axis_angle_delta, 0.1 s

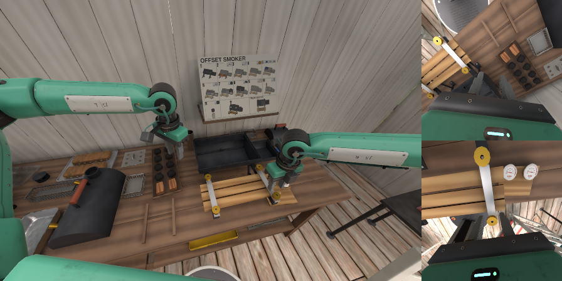R 453 -209 190, -6 -2 -100, 37 -93 0, 36. L 482 175 301, -1 0 -100, 45 89 0, 38. Base. Head 6 41. Camera 139 9 676, 75 8 -66, 10 -99 0

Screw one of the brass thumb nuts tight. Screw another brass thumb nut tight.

right position: -2.4 -0.6 -1.5; rotation: 0.15 -0.28 0.95 11.5
left position: 0.1 -4.0 -3.2; rotation: -0.01 -0.02 1.00 26.5
base: 0.0 0.0 0.0
head: -0.1 0.0
